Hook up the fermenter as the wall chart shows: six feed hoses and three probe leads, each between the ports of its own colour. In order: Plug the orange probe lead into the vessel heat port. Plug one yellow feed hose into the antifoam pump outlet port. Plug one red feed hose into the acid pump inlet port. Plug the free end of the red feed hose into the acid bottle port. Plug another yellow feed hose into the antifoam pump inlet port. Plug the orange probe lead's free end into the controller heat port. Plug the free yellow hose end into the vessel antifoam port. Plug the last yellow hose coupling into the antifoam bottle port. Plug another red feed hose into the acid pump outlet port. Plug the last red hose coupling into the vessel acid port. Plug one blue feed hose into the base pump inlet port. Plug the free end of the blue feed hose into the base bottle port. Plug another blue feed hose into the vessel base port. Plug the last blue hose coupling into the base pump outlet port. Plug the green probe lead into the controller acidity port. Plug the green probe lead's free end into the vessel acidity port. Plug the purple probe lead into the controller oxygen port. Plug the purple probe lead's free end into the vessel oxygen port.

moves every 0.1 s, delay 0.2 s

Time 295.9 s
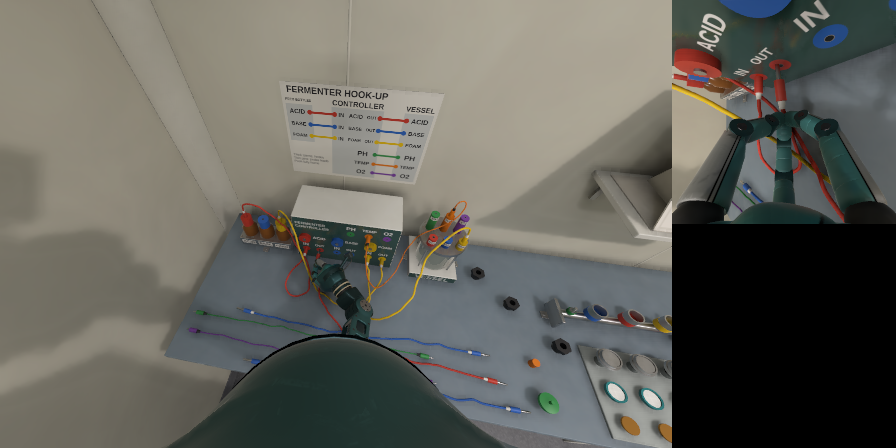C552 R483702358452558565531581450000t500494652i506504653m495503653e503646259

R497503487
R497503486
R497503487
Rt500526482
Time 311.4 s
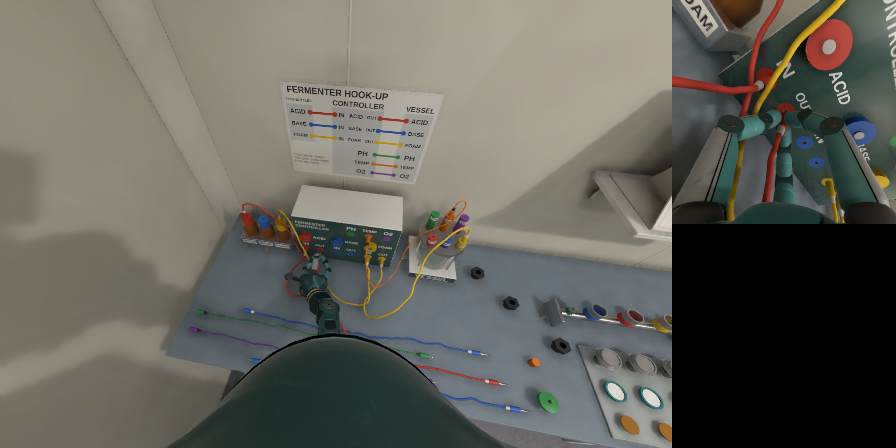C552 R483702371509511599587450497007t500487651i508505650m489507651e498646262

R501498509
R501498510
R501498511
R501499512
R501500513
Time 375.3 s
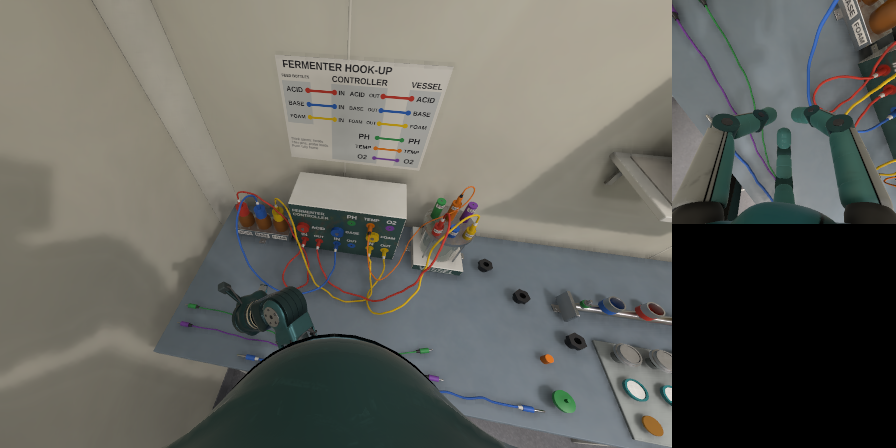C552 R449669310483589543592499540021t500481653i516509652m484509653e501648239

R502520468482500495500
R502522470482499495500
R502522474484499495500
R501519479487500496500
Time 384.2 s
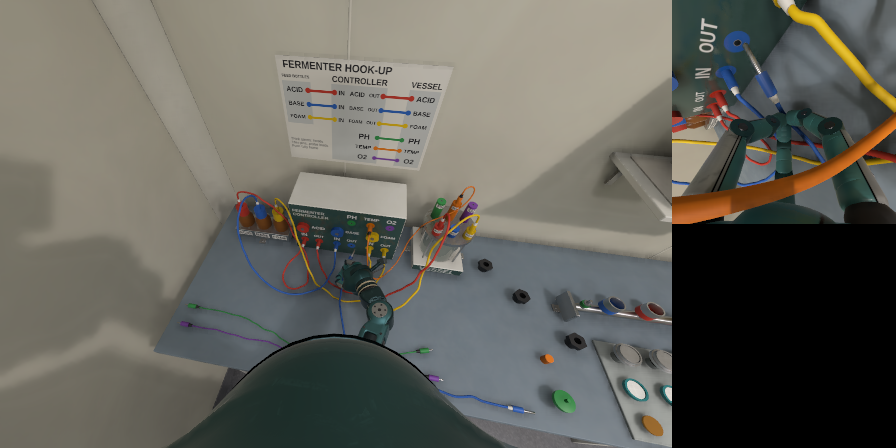C552 R506692348465575556505562421000t500495652i509505653m494504652e499648243

hold
hold
R498498502
R497496504
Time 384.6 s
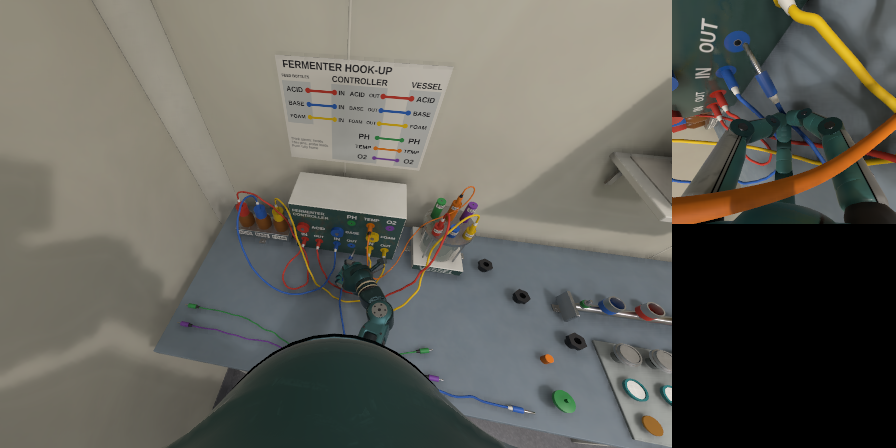C552 R506691348465575556505562421000t500495652i509505653m494504652e499648243

R498497504
R499499502
R498503504
R496505507
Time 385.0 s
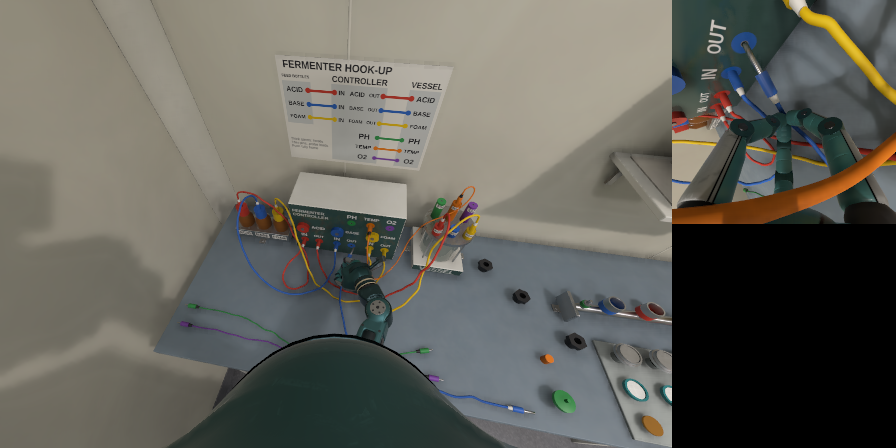C552 R505690350465575557505562421000t500495652i509505653m494504652e499648244

R496505507
R497503506
R497502505
R497503504
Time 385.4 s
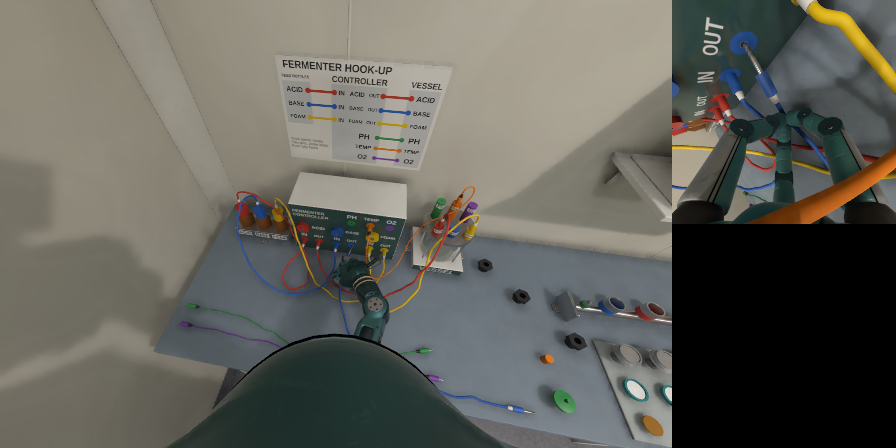C552 R504692352465575556505562421000t500495652i509505653m494504652e500648246

R497503504
R498502504
R501500503
R504497501
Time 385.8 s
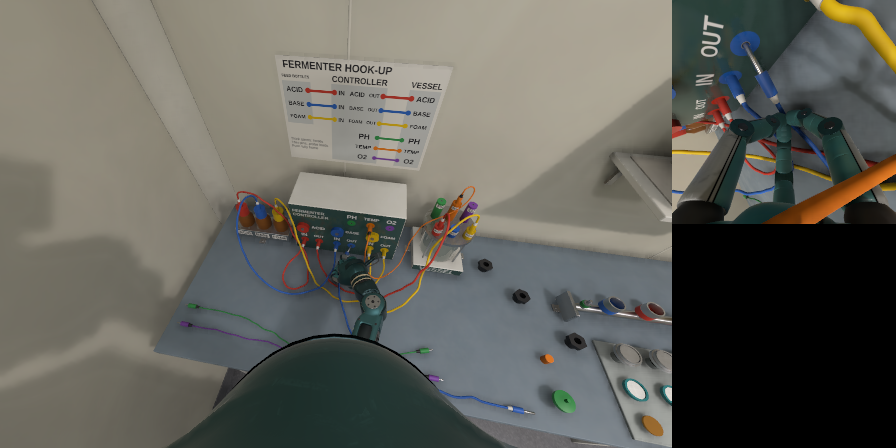C552 R502693354465575556505562421000t500495652i509505653m494504652e500648247

R506494498
R508491496
R509491496
R508492498
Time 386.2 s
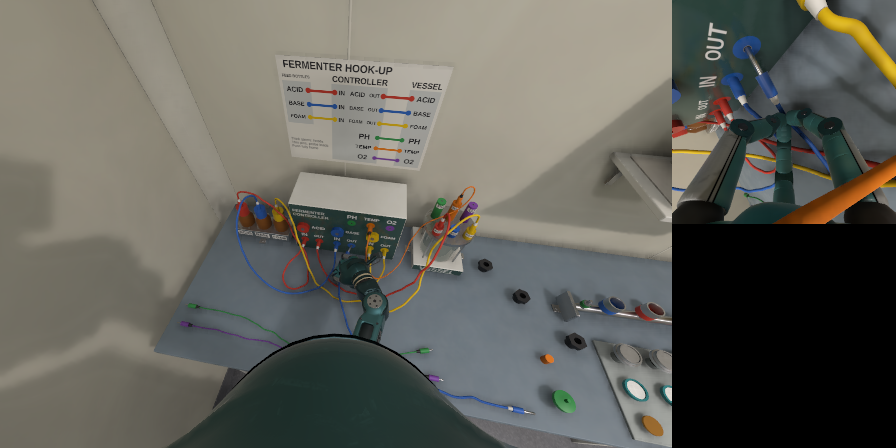C552 R504692354465575556505562421000t500495652i509505653m494504652e501648247

R508491500
R507492500
R505495501
hold
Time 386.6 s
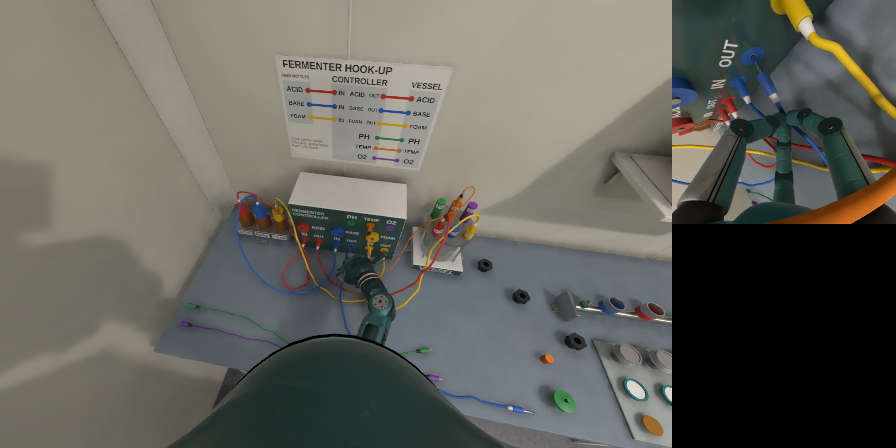C552 R507689353465575556505562421000t500495652i509505653m494504652e501648247

hold
hold
hold
R501500504t500523484i469482475m529483475
R501500507t500524483i468481473m530483473
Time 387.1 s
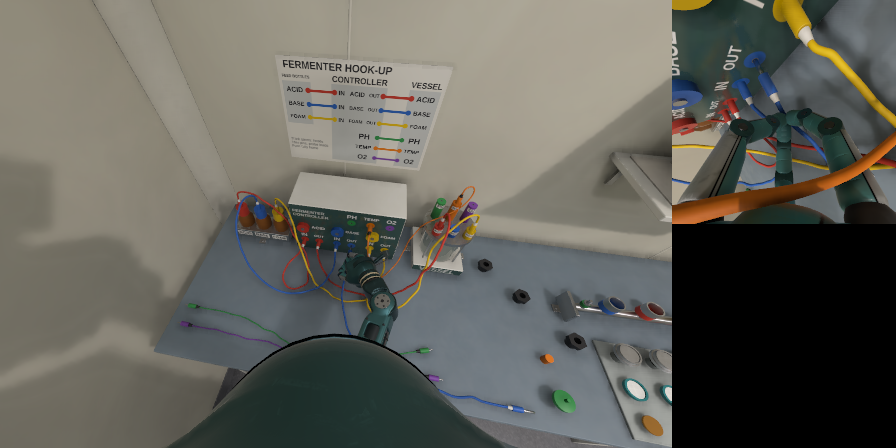C552 R508687353465575556505561421000t500495652i509505652m494504652e501648247

R502499509
R503498510501501499500
R503498510503502499500
R501500510505503499500
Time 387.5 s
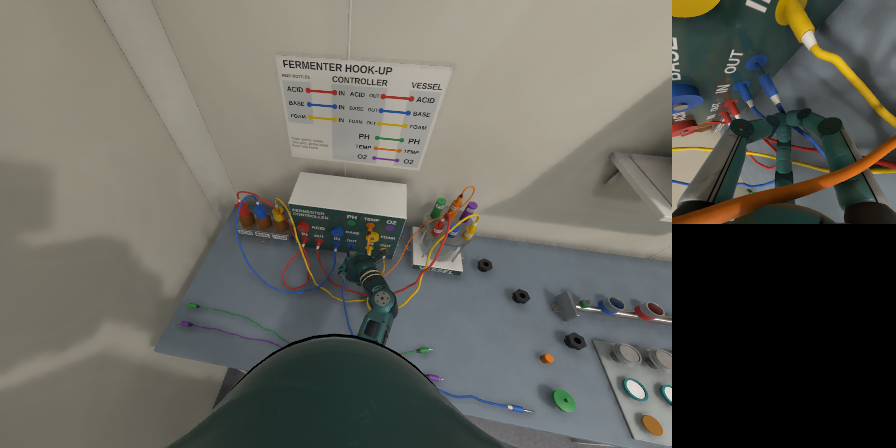C552 R508688355465575556505561421000t500495652i509505652m494504652e502648249

R502500510506503499500
R504500510506504499500
R505500511507504499500
R506499513507504498500
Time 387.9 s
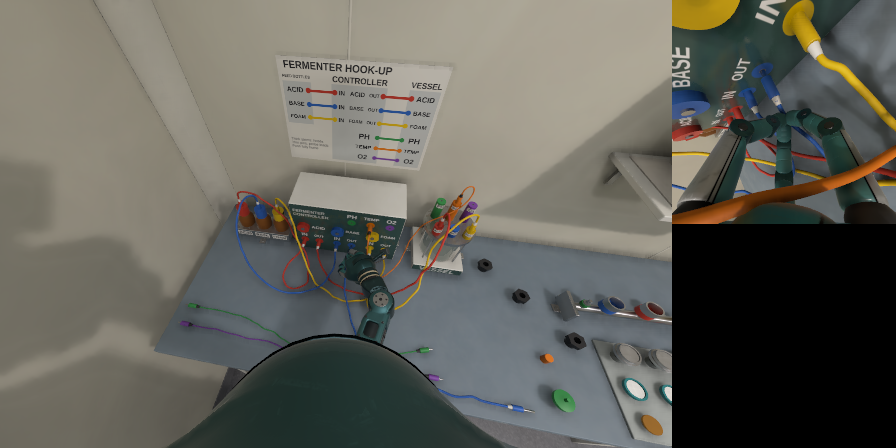C552 R509687357468572562503566425000t500495652i509505652m494504652e502648249

R507497515505504498500
R506496515504503499500
R506496514504502499500
R507495512
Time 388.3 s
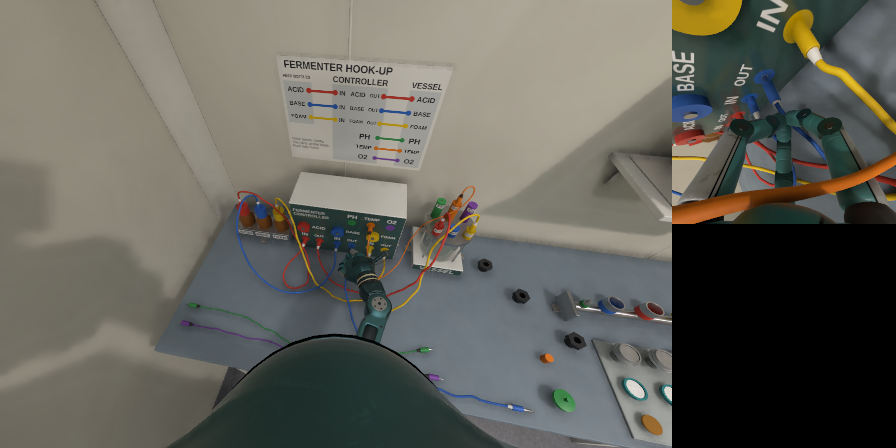C552 R510688359471568567501571429000t500496652i509505652m494504652e501648248

R508495511
hold
hold
R505496511
R503498511
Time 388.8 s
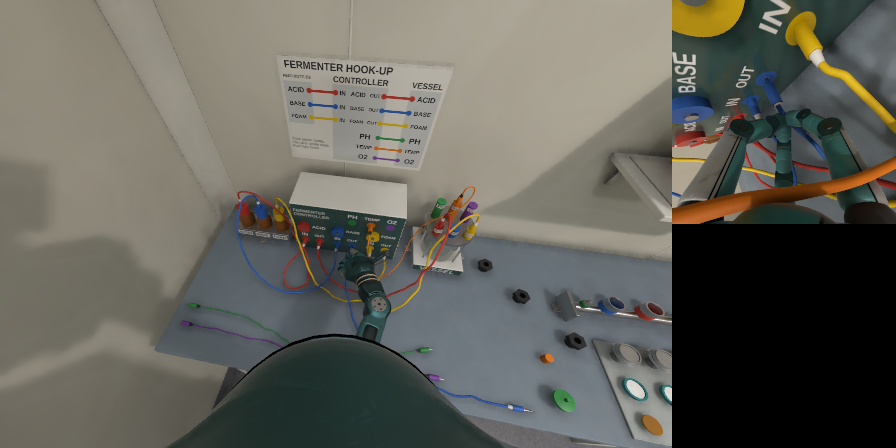C552 R510688359472567569501572430000t500496651i509505652m493504652e501648249

R503497512
R503497512
R504498512
R505499511
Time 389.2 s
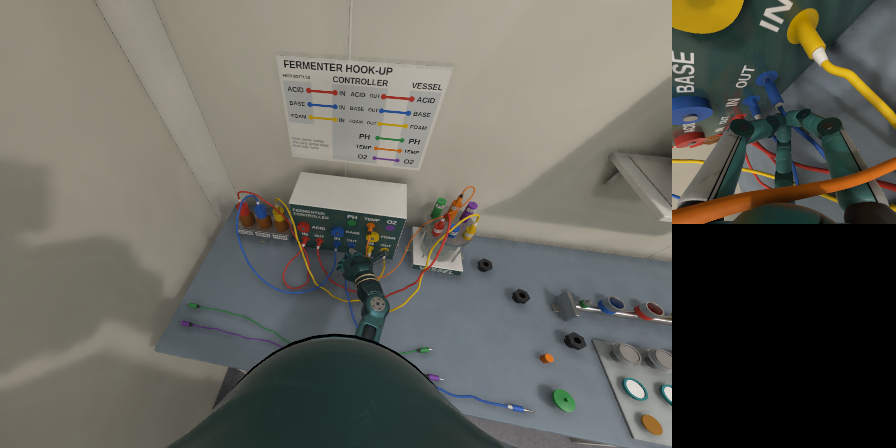C552 R509689360472567569500572431000t500496651i509505652m493504652e501648249

R506498511
R507497511
R507496512
R506496512
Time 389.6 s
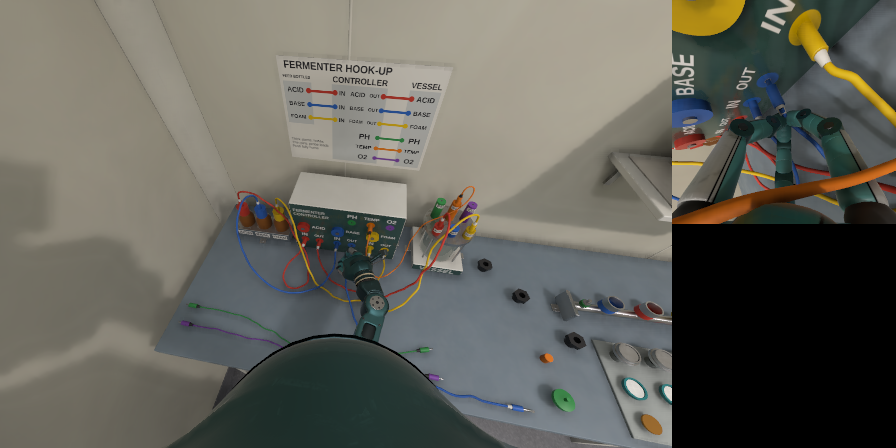C552 R509689361472567569500572431000t500496651i508505652m493504652e502648250

hold
hold
R503497504t500522485i470483476m529483475
R501497498t500521486i471483477m528484476
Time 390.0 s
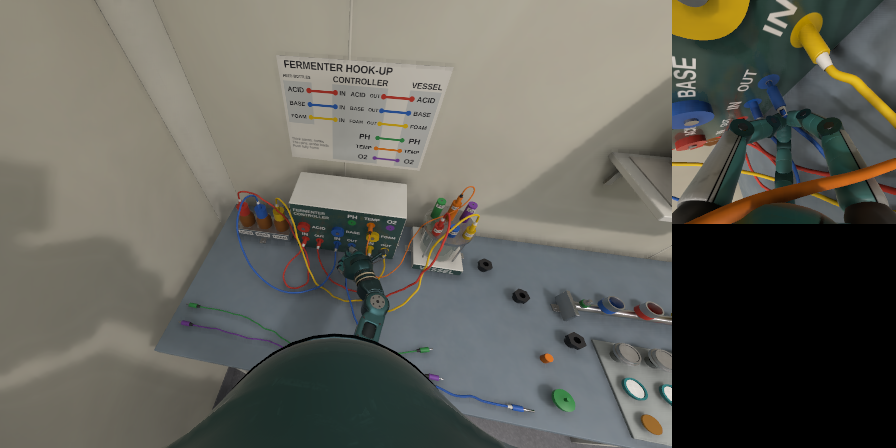C552 R509689362472567569500572431000t500496651i508505652m493504652e502648250

R503496497i472484478m527484477
R506496496t500520487i473484479m527485478
Rt500513491i480488486m519489485
R504496501t500498497i495497495m503498495
